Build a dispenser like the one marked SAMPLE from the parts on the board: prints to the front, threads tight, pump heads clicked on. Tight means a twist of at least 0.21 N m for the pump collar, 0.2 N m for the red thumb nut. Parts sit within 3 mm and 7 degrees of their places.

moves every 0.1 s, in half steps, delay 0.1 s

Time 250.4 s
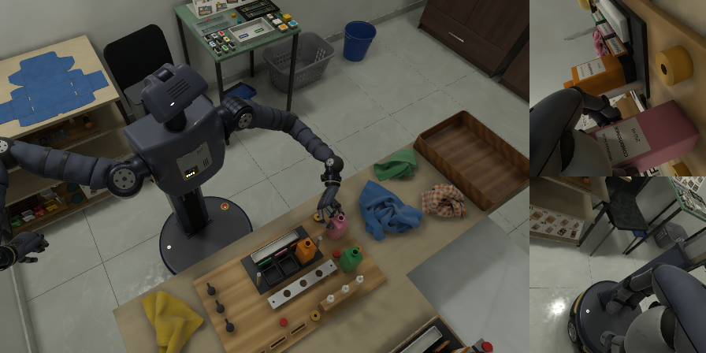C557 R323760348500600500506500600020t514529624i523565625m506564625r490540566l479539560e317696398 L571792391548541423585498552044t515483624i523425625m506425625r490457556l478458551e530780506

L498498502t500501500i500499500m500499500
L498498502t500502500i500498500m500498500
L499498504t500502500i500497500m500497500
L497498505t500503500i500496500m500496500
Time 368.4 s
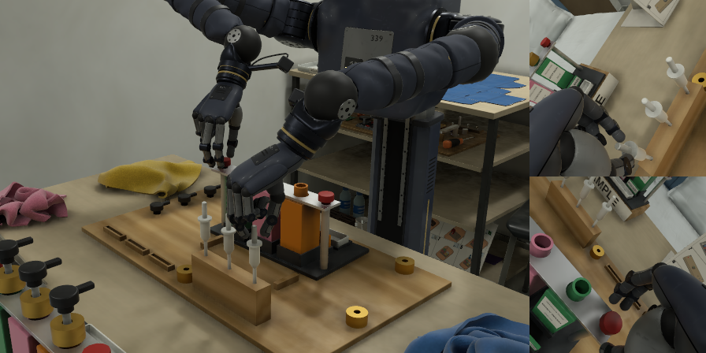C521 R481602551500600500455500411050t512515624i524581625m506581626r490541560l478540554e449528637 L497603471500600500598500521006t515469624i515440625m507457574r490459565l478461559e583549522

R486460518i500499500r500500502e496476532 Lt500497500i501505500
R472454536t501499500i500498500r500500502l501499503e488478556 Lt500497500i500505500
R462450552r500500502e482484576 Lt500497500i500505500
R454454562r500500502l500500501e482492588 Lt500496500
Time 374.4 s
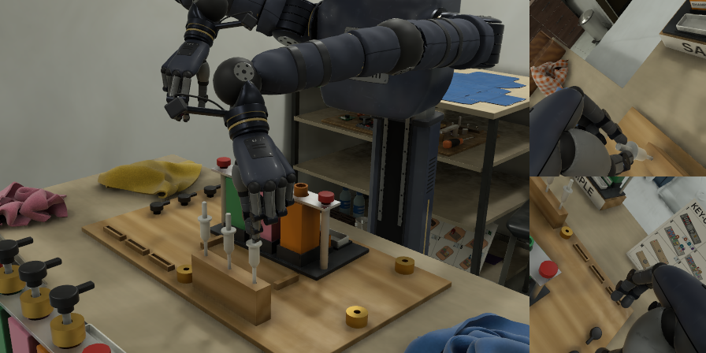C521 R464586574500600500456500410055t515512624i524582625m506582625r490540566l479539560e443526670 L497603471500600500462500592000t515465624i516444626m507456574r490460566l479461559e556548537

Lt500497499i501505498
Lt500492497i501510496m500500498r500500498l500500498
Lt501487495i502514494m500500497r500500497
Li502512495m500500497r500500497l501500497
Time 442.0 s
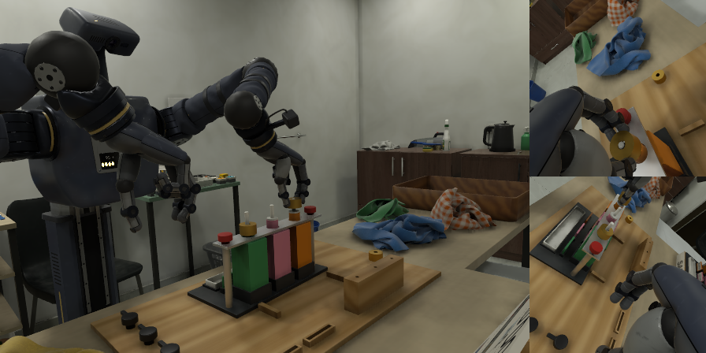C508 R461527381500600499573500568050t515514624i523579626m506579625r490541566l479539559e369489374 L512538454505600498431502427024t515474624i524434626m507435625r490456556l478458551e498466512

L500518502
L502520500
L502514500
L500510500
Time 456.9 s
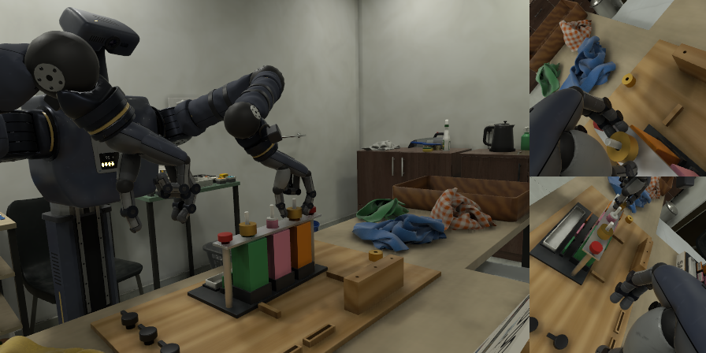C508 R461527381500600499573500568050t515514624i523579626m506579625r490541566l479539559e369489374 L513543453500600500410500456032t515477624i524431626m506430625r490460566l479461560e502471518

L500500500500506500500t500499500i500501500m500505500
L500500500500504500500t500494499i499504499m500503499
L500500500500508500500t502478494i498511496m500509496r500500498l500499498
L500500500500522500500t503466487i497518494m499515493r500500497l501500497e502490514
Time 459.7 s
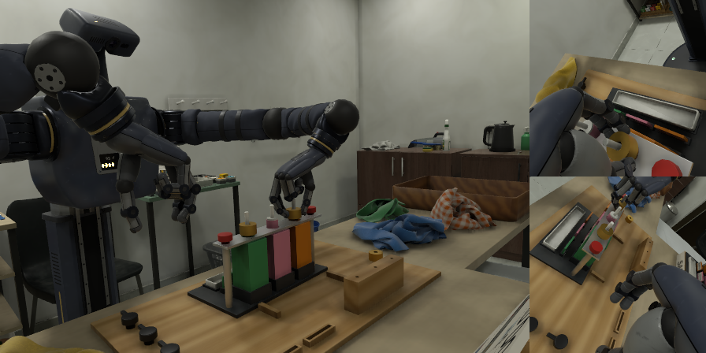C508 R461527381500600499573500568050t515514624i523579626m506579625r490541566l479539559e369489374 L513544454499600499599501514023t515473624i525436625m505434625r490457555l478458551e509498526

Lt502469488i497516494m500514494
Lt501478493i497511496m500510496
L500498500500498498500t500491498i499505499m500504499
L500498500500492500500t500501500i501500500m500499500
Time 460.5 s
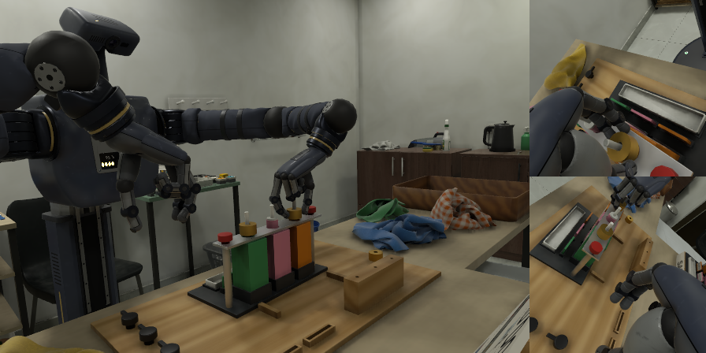C508 R461527381500600499573500568050t515514624i523579626m506579625r490541566l479539559e369489374 L513544454500600500594500533030t515477624i525432626m505431625r490457555l478458551e510497530

L500498502500400500500t500506500i499493500m501495500l500501503
L498498500500398500500t500503500m501497500r500502507l501502506e501476590
L498500500498404500500r500500504l501501503
L498500498498410500500r500500504l500500502e493458560
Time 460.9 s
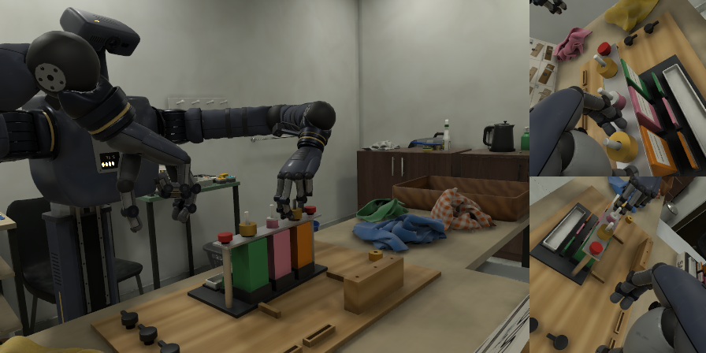C508 R461527382500600499573500568050t515514624i523579626m506579625r490541566l479539559e369489374 L513544454500600501549499587043t515482624i524425626m506425625r490459562l478460556e512495548

L498500498498416500500l500500502
L498498500498422500500t500499500r500500502
L498500500500426500500r500500502e494460506
L500500498500424500500l500500501e494454490
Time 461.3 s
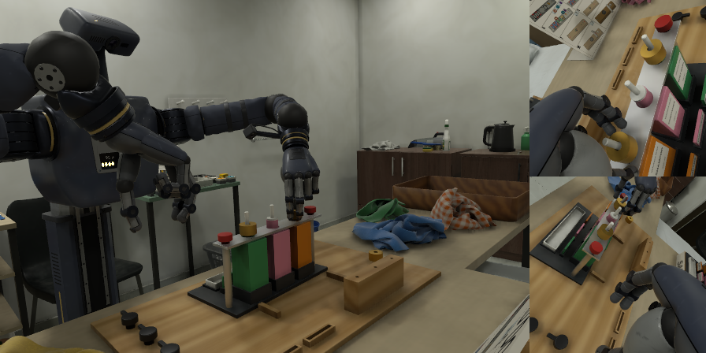C508 R461527381500600499573500568050t515514624i523579626m506579625r490541566l479539559e369489374 L513544454500600500491500600042t515482624i524425626m506425625r490459565l478460558e511487557

L500500498500422500500r500501501l500500501
L500498498500420500500
L500500498500410500500e499478446
L502498498500402500500l501501501
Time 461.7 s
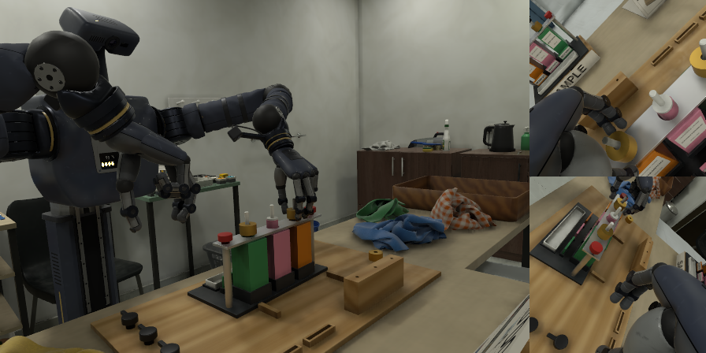C508 R461527381500600499573500568050t515514624i523579626m506579625r490541566l479539559e369489374 L513544454500600500438500579042t515482624i524425626m506425625r490460566l478460559e510480553

L502498498500396500500
L502500498502396500500e489488402
L502502500502396500500
L500500500502398500500
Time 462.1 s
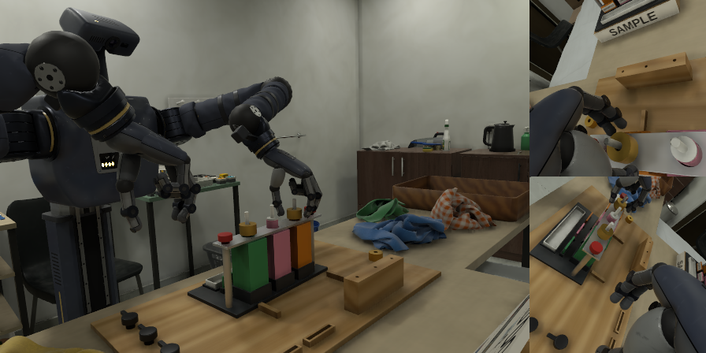C508 R461527381500600499573501568050t515514624i523579626m506579625r490541566l479539559e369489374 L513544453500600499401500516042t515482624i524425626m506425625r490460566l479461560e509476537

L498500502502412500500e483506422
L498500502502432500500
L500500502502460500500
hold
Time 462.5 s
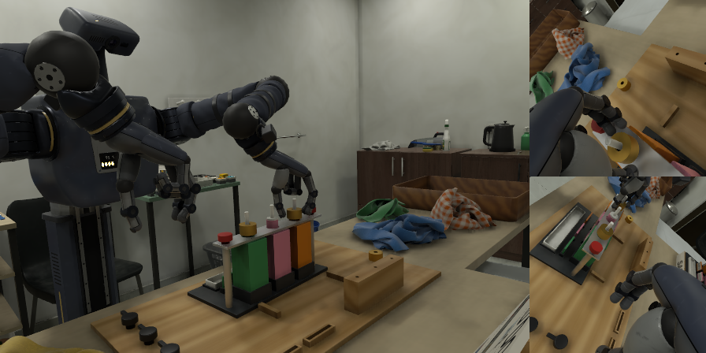C508 R461527381500600499573500568050t515514624i523579626m506579625r490541566l479539559e369489374 L513544453501600499409500459042t515482624i524425626m506425625r490460566l479461560e506477521

L500500500
hold
Lt500497500i500504500m500504500
L498500500500502502500t500495500i500506500m500505500
L500500500500504502500i500506500m500505500
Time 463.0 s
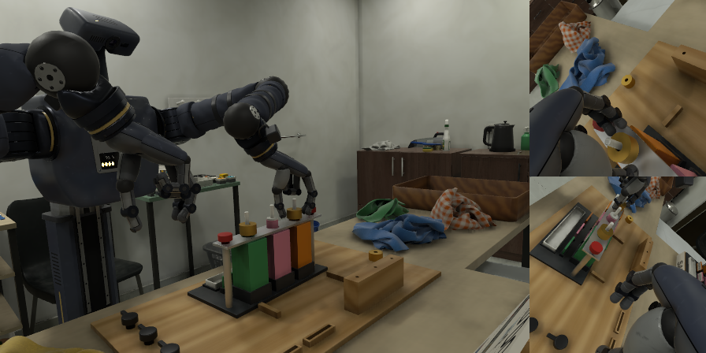C508 R461527381500600499573500568050t515514624i523579626m506579625r490541566l479539559e369489374 L513544453500600500410500457040t515481624i524426626m506426625r490460566l479461560e505478519

L500500502500504500500t500496500i500506500m500505500
L500500502500504500500t500496500i500506500m500505500
L500500500500504500500t500496500i500506500m500505500
L500500500500506500500t500495499i499503499m500502499
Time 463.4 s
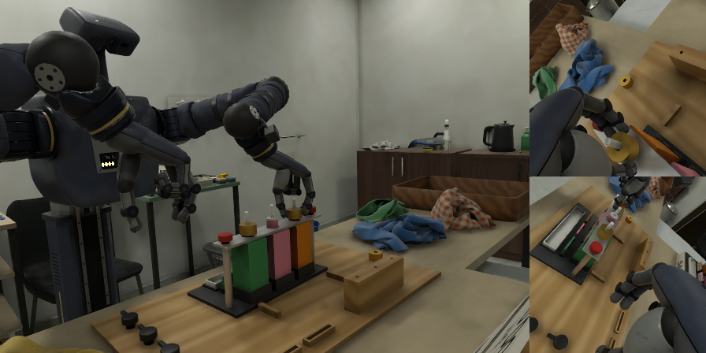C508 R461527381500600499573500568050t515514624i523579626m506579625r490541566l479539559e369489374 L513544453500600500409500460029t515476624i524433626m506432626r490460566l479461560e505478520

L500500500500506500500t502480494i498509496m500509496r500500498l500499498
L500500500500506500500t503467487i497516494m500515493r500500497l500500497
L500500500500520500500t504463484i497519493m499518492r500500497l501500497
L498500500500538500500t504463484i497520493m499519492r500500497l501499497
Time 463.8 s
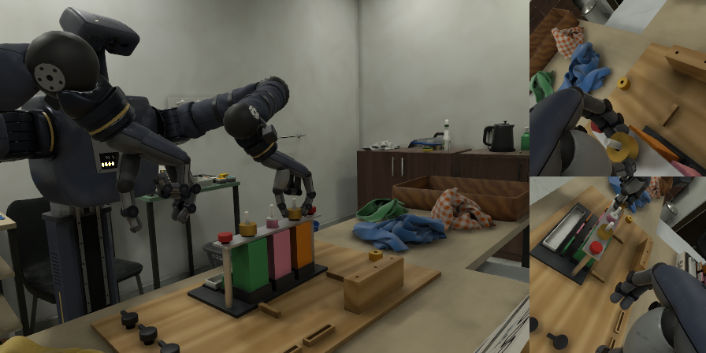C508 R461527381500600499573500568050t515514624i523579626m506579625r490541566l479539559e369489374 L513544453500600500407500463025t515474624i524435625m506433625r490460565l479461558e506478521

L498498500500562500500r500500497l501499498e509488548
L498498502500580500500t503464485i498521493r500500497l500500498
L498500502500588500500r500500497l500500498
L500500502498590502500e513504588
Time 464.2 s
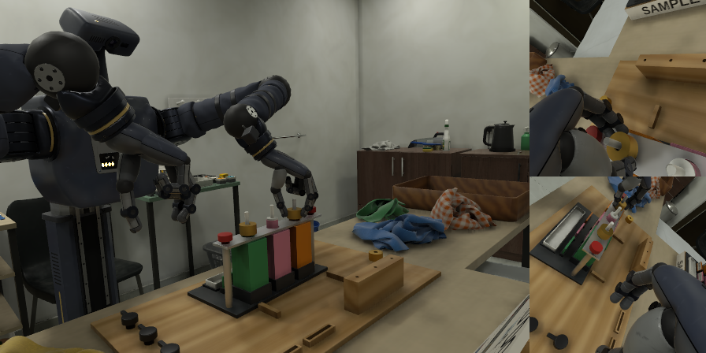C508 R461527381500600500573500568050t515514624i523579626m506579625r490541566l479539559e369489374 L513544453500600501400500505024t516473624i523435625m506434625r490460561l479460555e508476531

L498500502498592502500t503464484r500499497l500499498
L498500502498590500500
L498500500498578500500
L500500500498564502500t502464484r499499499l500499499e500508544
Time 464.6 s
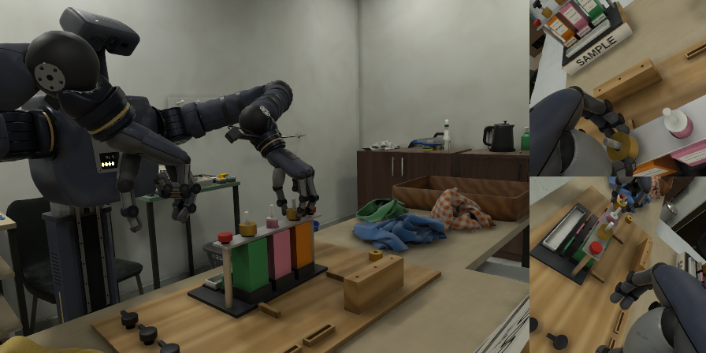C508 R461527381500600499573500568050t515514624i523579626m506579625r490541566l479539559e369489374 L513544453500600500424500565024t516473624i524435625m506434625r490459557l479459552e510478548

L500500500500554502500
L500500500500548500500
L500500500500544500500r500498499
L500498502500544500500
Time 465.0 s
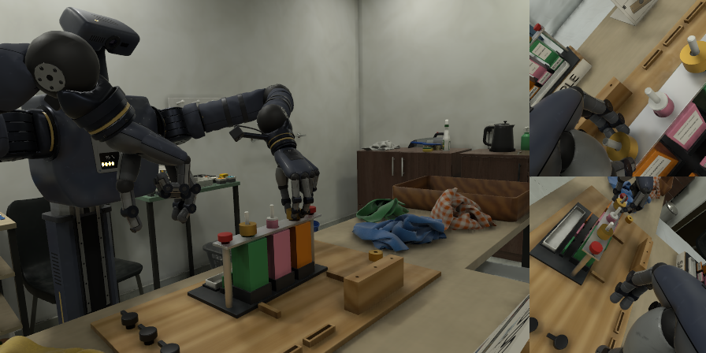C508 R461527381500600499573500568050t515514624i523579626m506579625r490541566l479539559e369489374 L513544453500600500458500591024t515473624i524435625m506434625r490459557l478458551e510480555

L500498502500544502500
L500500502500544502500
L500500500498544500500
L498500502500544500500
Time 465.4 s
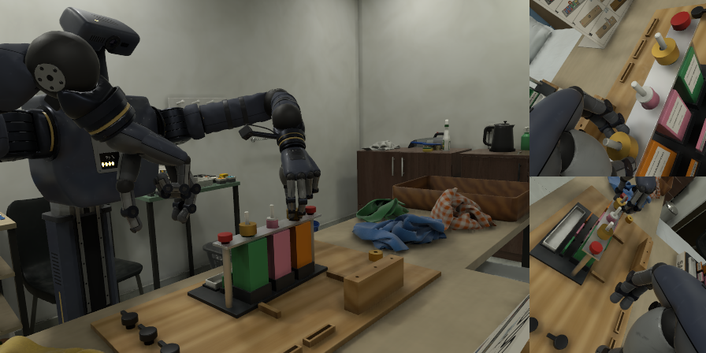C508 R461527381500600499573500568050t515514624i523579626m506579625r490541566l479539559e369489374 L513544454499600500488500599024t517473624i524435626m506434625r490457556l478458551e510483557

L498498502500546500500
L498498500500546500500e504520484
L500500500500546500500t496465484
L498498502500546500500
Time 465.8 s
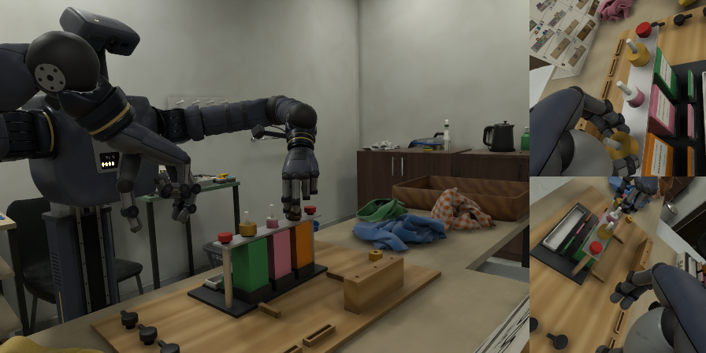C508 R461527381500600499573500568050t515514624i523579626m506579625r490541566l479539559e369489374 L513544454499600500520500598022t521472624i524435626m505435625r490457556l478458551e511488555

L498498502500546500500
L498498502500544500500t491465485m501516492
L498498502500530500500
Lt488465485i497521492
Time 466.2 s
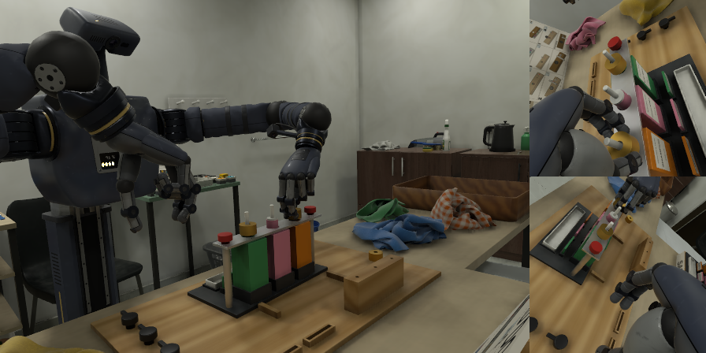C508 R461527381500600499573500568050t515514624i523579626m506579625r490541566l479539559e369489374 L513544454500600500549501587022t524472623i524435626m504436625r490457556l478458551e512493551

hold
hold
L496498502500516500500t490465484m501515493e500494488
L496498502500528500500
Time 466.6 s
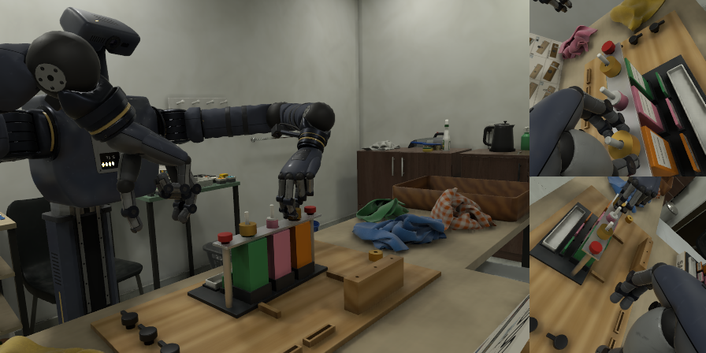C508 R461527381500600499573500568050t515514624i523579626m506579625r490541566l479539559e369489374 L513544454499600499553501584022t521473624i524434626m504436625r490457556l478458551e512493550

L496498502502522500500
Lt489465484
hold
hold
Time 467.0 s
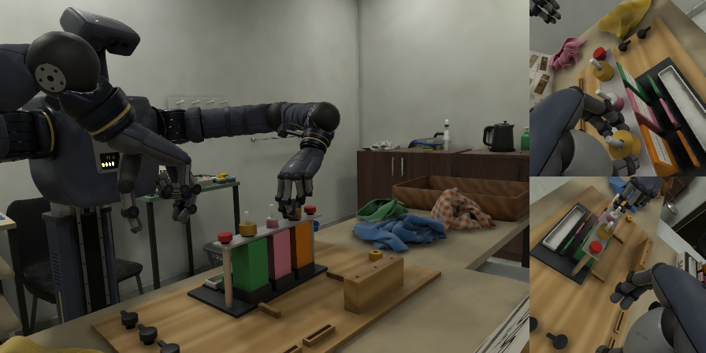C508 R461527381500600499573500568050t515514624i523579626m506579625r490541566l479539559e369489374 L513544454499600500563501578023t520473624i524434626m504437625r490457556l478458551e512493547

L498498502500500500500
hold
hold
hold
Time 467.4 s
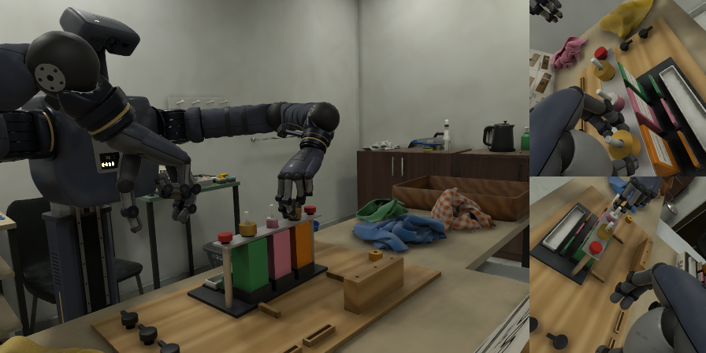C508 R461527381500600499573500568050t515514624i523579626m506579625r490541566l479539559e369489374 L513544454499600499562501579023t519473624i524433626m504436625r490457556l478458551e512493547

L498498500500500500500
hold
hold
Lt489465484
L498500500500500500500
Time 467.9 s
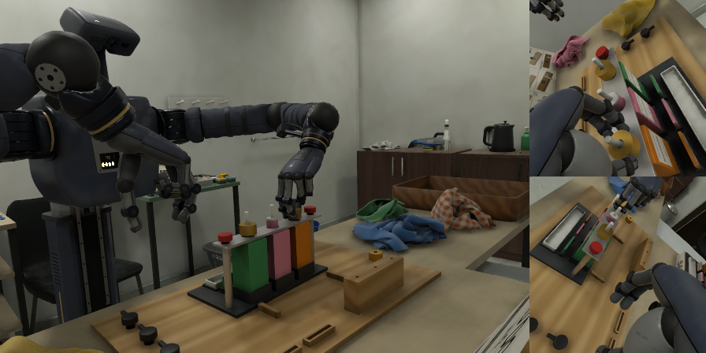C508 R461527381500600499573500568050t515514624i523579626m506579625r490541566l479539559e369489374 L513544454499600499561501579023t519473624i524433626m504436625r490457556l478458551e512493547

hold
hold
hold
L496498500502502498500t494471489i497518494m502513494
L496498502502494498500t496489497i499507498m501505498
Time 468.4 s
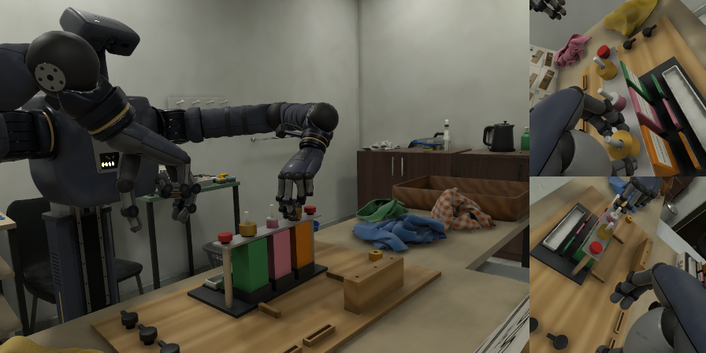C508 R461527381500600499573500568050t515514624i523579626m506579625r490541566l479539559e369489374 L513544454499600499559502580023t518473624i524434626m504436625r490457556l478458551e512493548

L496498502502488500500t500501500i500499500m500499500
L496498502500486500500t500501500i500498500m499498500
L498496502500488500500t500502500i500497500m499497500
L500494502500490500500t500502499i500496500m500496500
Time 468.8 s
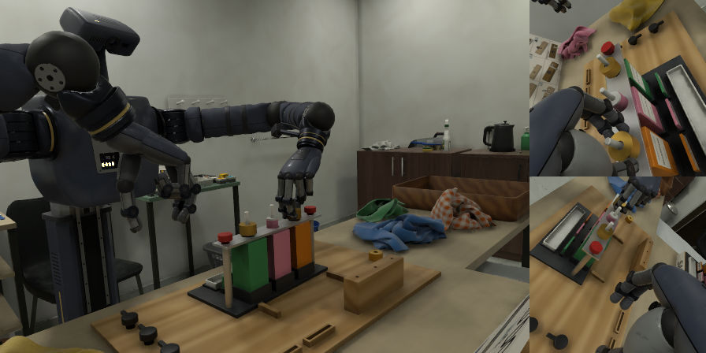C508 R461527381500600499573500568050t515514624i523579626m506579625r490541566l479539559e369489374 L513544454500600500553500585027t518476624i524432626m504434625r490457556l478458551e512492550

L500486500500494500500t499510500i500490500m501488500r500501502l500501503
L502476500500496500500t498513500i500488499m502485500r500502506
L508460502500490500500t498510500m502489500r500501504l501503504
L520452508500482500500t498504500l501501504
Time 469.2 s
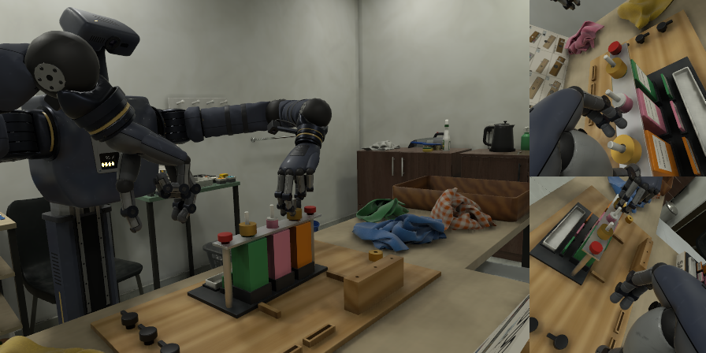C508 R461527381500600499573500568050t515514624i523579626m506579625r490541566l479539559e369489374 L513541454500600500548500588047t517484624i524422626m504423625r490458559l478459553e512491551

L548460521500472500500r500502504l500501504e496476524
L576482531502464500500l500500503e496484528
L590514535500460500500e496498532
L590540535500458500500r500500502l501500501
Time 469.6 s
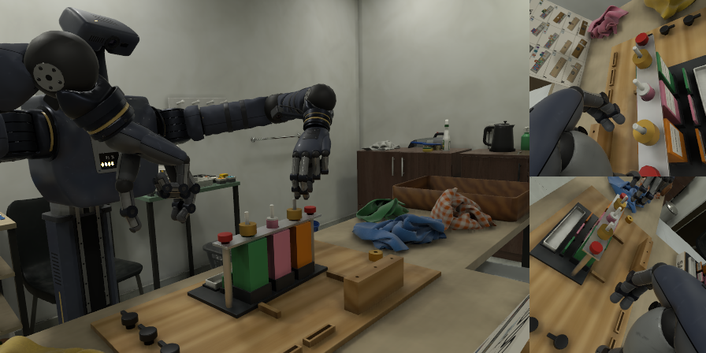C508 R461527381500600499573500568050t515514624i523579626m506579625r490541566l479539559e369489374 L522533457500600500531500595056t515488624i524418625m506418625r490460564l478461558e511487555

L584554533500458500500
L580560533500460500500m501500500r500499501
L574566531500460498500
L572570529500458498500
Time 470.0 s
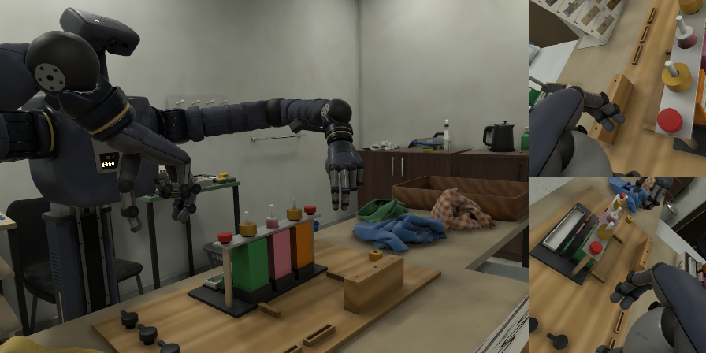C508 R461527381500600499573500568050t515514624i523579626m506579625r490541566l479539559e369489374 L540544465499600500501500600055t515488624i524418625m506418625r490460566l479461559e510490560

L570574527500458498500e502516498
L566574527500460500500e502516494
L556568521500466500500e502518490
L542562516500470498500
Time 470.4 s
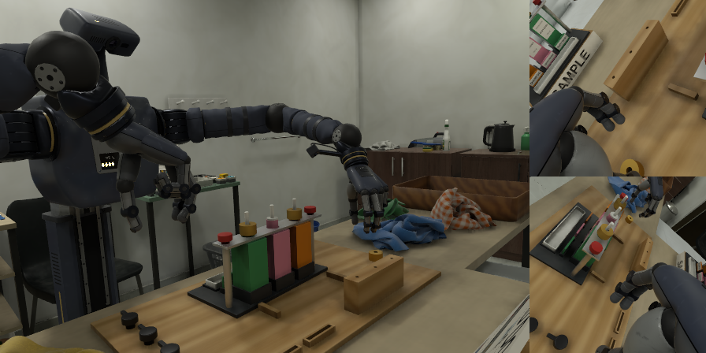C508 R461527381500600499573500568050t515514624i523579626m506579625r490541566l479539559e369489374 L554557470499600500474500597055t515488624i524418625m507418625r490460566l479461559e511494561

L528546512500478498500
L516532508500486498500
L508516502500492498500
hold
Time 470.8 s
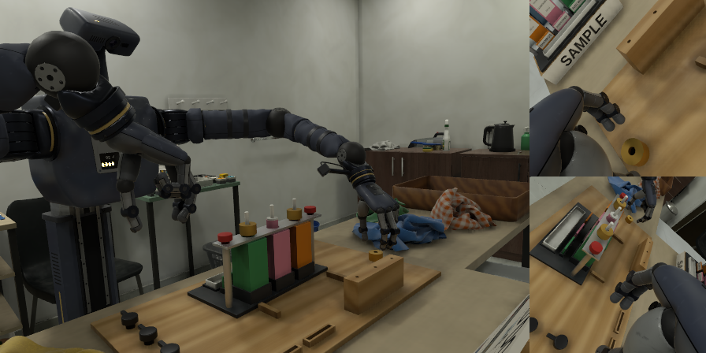C508 R461527381500600499573500568050t515514624i523579626m506579625r490541566l479539559e369489374 L562570473499600500455500589055t515488624i524418625m507418625r490460566l479461559e511498559

hold
hold
L498510500t500495500i499505500m500505500
L498520500
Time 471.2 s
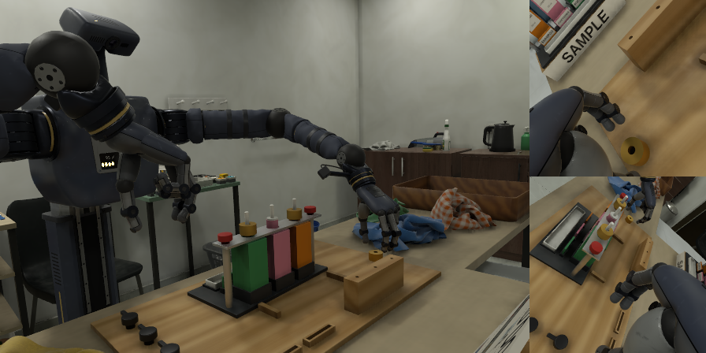C508 R461527381500600499573500568050t515514624i523579626m506579625r490541566l479539559e369489374 L563570473500600500453500589055t515488624i524418625m507418625r490460566l479461559e511498559

L498526500t500495500i500505500m500505500
L498524500t500496500i500505500m500505500
L498520500t500496500m500505500
L500512500i500504500m500505500
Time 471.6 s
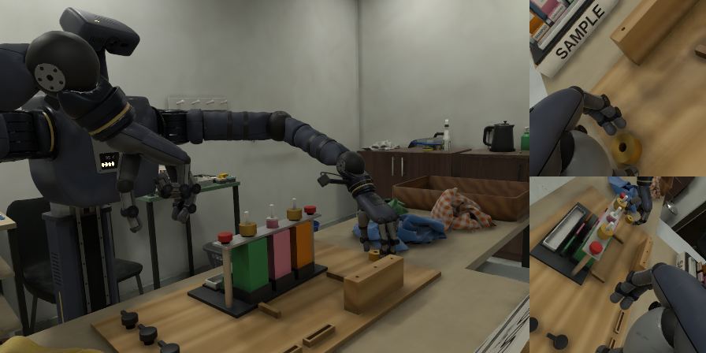C508 R461527381500600499573500568050t515514624i523579626m506579625r490541566l479539559e369489374 L562576473500600500453500589042t515482624i524425625m507425625r490460566l479461559e511500558

L500506500t500496500i500504500m500505500
Lt500496500i500504500m500505500
Lt500496500i500504500m500505500
Lt500496500i500504500m500505500
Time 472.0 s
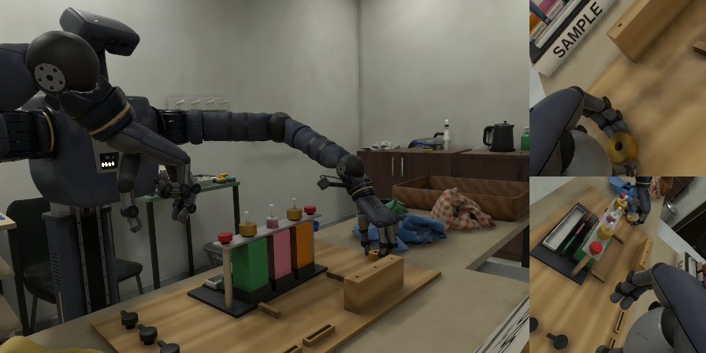C508 R461527381500600499573500568050t515514624i523579626m506579625r490541566l479539559e369489374 L562577473500600500454500589032t515478624i524430625m507432625r490460566l479461559e511501558

Lt500496500i500504500m500502500
Lt500501500i500504500m500500499
Li500504501
Lt500491498i500502499m499505498
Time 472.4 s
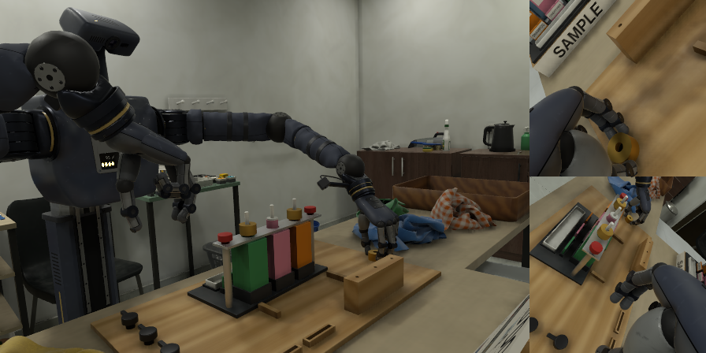C508 R461527381500600499573500568050t515514624i523579626m506579625r490541566l479539559e369489374 L562577473500600500454500589029t515478625i524434625m507433625r490460566l479461559e511501558

Lt502475493i499508497m499512496r500500498l500499498
Lt503469490i498511496m499514495r500500497l500500497
Li498512496m500514495r500500497l501500497
L500498500i498513496m500515494r500500497l501500498
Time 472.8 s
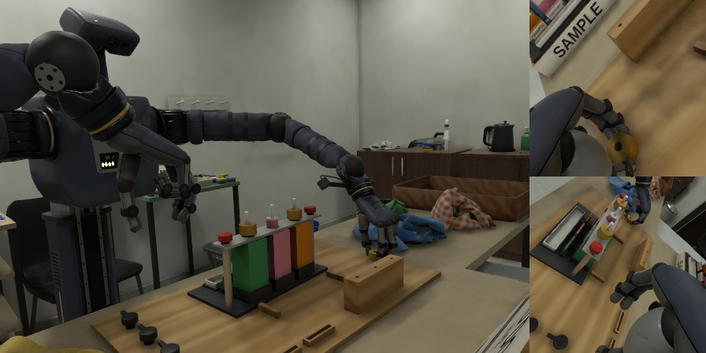C508 R461527381500600499573500568050t515514624i523579626m506579625r490541566l479539559e369489374 L562577473500600500454500589025t516474624i524435625m506434625r490460564l479461557e511501558

L500488500t502471490m500516494r500500497l501499498
L498476500500498500500t502470489i498514495r500500497l500500498
L492460496500486500500m499517493r500500497l500500498e502464506
L484448492502472500500t503469488r500499497l500500498
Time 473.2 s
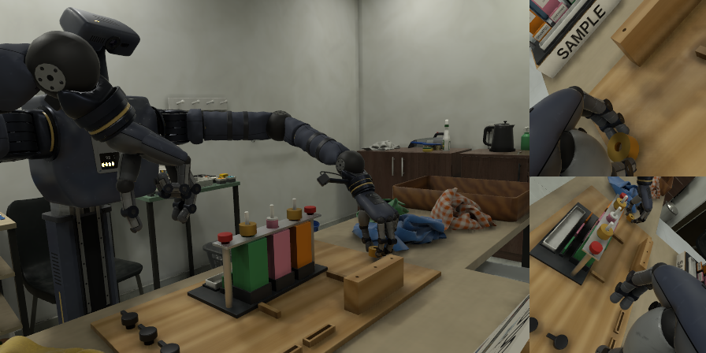C508 R461527381500600499573500568050t515514624i523579626m506579625r490541566l479539559e369489374 L562574473500600500452500588024t516474624i524436625m507434625r490460560l479460554e511500558

L470436484502460500500t503466487i498515495m498518492l500499498e498450504
L460430480500452500500t504463484i497517494m498520491e496458506
L452426473500446498500r499499499l500499499
L446424467500444498500l500499499
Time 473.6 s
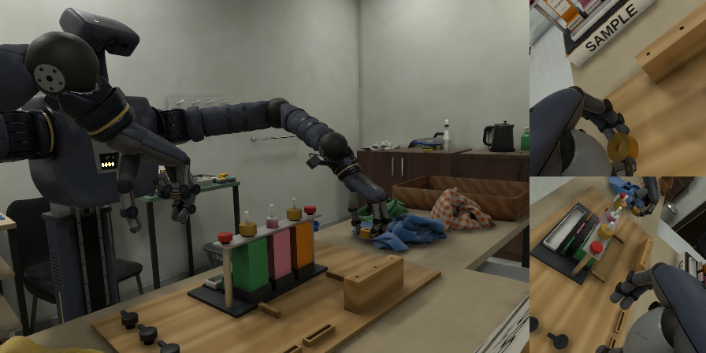C508 R461527381500600499573501568050t515514624i523579626m506579625r490541566l479539559e369489374 L557562471500600500431500573024t516474624i524436625m506434625r490459557l479460552e511490560

L438428463502442498500r500499499
L432432463502440500500
L428438461502442500500
L426442459502442500500t502464485r499499499e489452412
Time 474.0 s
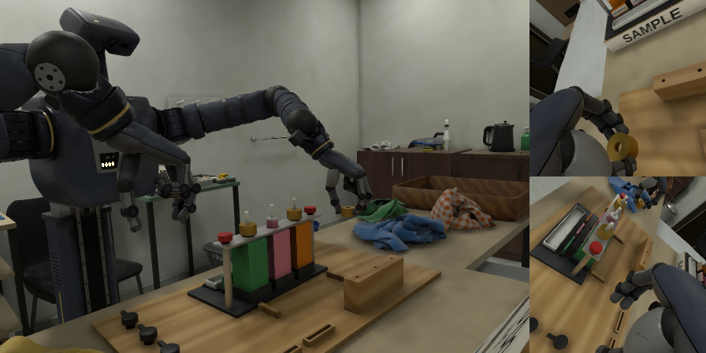C508 R461527381500600499573500568050t515514624i523579626m506579625r490541566l479539559e369489374 L544547464502600501408501538024t516473624i523435625m505434625r490458556l478459551e510481552

L424446457504442500500
L422448457504440500500
L418454455504440502500e467460394
L416458455502442502500e459464392
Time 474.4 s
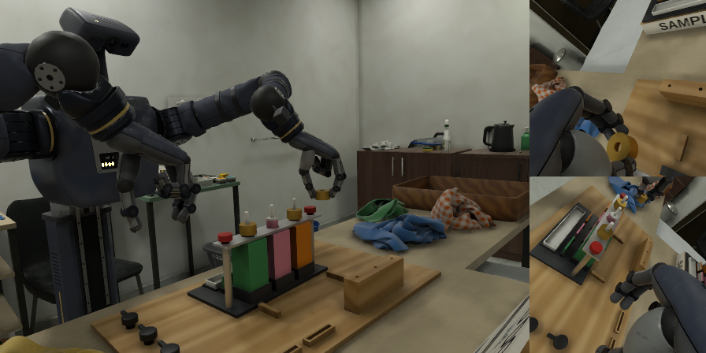C508 R461527381500600499573501568050t515514624i523579626m506579625r490541566l479539559e369489374 L527533454502600502400502491024t516473624i523435625m505434625r489458556l478458551e507472533

L413466453502442502500e451470393
L411478453504442502500e445482393
L422496457504448502500e445490403
L438516465502456502500e453500423
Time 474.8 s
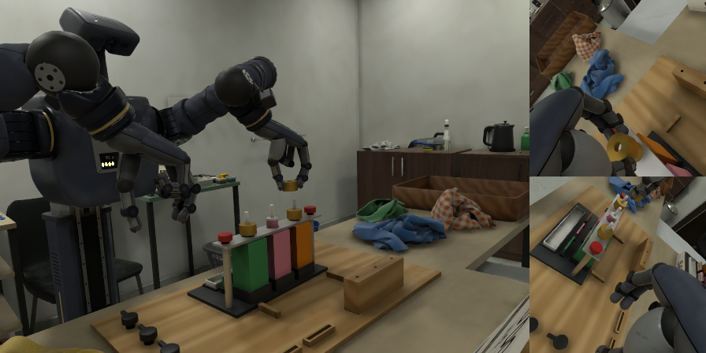C508 R461527381500600499573501568050t515514624i523579626m506579625r490541566l479539559e369489374 L511527446501600504411503455024t516473624i523435625m505434625r489458556l478458551e497466511

L462526480502468502500e471510450
L482526492502482500500
L494518500500492500500
hold
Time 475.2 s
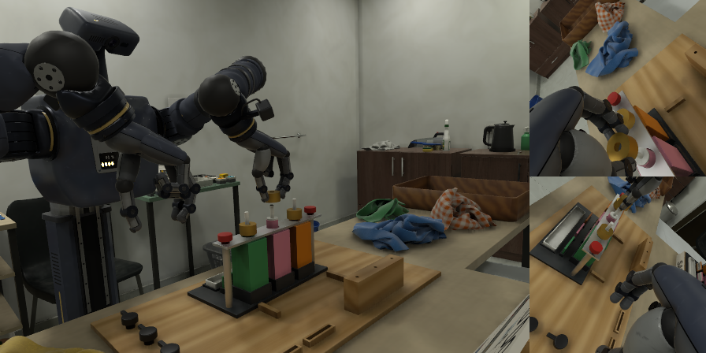C508 R461527381500600499573500568050t515514624i523579626m506579625r490541566l479539559e369489374 L502532441500600506425503434024t516473624i523435625m505434625r489458556l478458551e490467499

hold
L500500500498492502500
L500502500496484504500
L500508500498486504500t501464485r500499500
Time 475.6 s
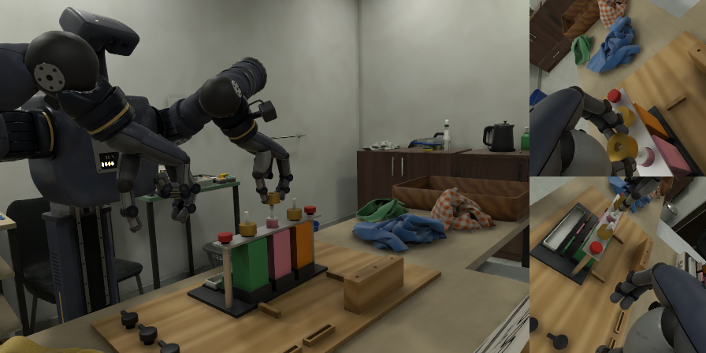C508 R461527381500600499573500568050t515514624i523579626m506579625r490541566l479539559e369489374 L502532441498600504428502431024t516473624i523435625m505434625r489458556l478458551e490468499

L500512500
L498518500
L498520500
L500518500
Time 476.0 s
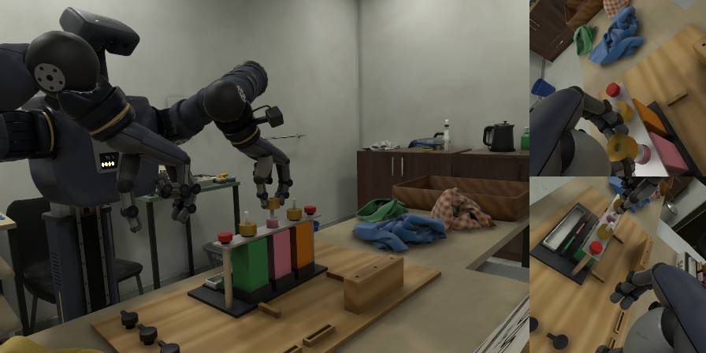C508 R461527381500600499573500568050t515514624i523579626m506579625r490541566l479539559e369489374 L501536441497600504431500428024t514473624i523435625m505434625r490457556l478458551e491470498

L500514500
Lm500521490
hold
hold
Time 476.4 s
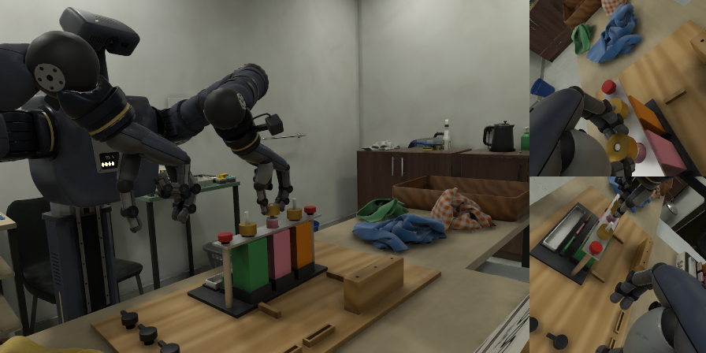C508 R461527381500600499573500568050t515514624i523579626m506579625r490541566l479539559e369489374 L501538441497600504431501428024t514473624i523435625m505434625r490457556l478458551e491472498

hold
L500510502
L500518502
L500520500
L500514500
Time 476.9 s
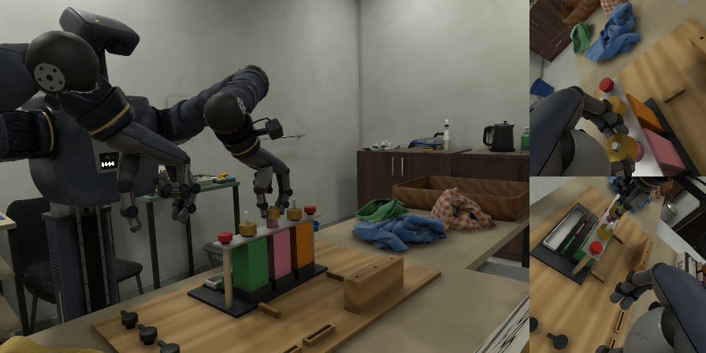C508 R461527381500600499573500568050t515514624i523579626m506579625r490541566l479539559e369489374 L501540441497600504431500428024t514473624i523435625m506434625r490457556l478458551e492473498

L500512500
L500508502
hold
L500502500
